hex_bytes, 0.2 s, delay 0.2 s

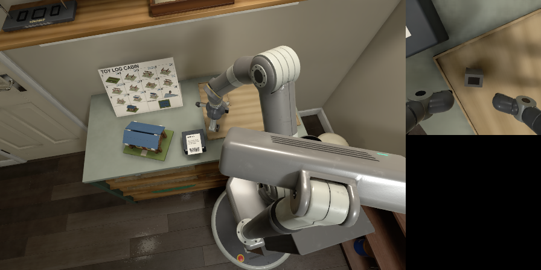R -2 1036 598, 0 100 0, 31 0 95, 45, tips 0 -35 158, 30 125 157, 0 33 160, -30 125 157. Base. Camera 1137, -7 89 45, 100 7 0

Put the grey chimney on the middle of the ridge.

7FF80583C800800800B27800800800800800800800800800800800800800800800
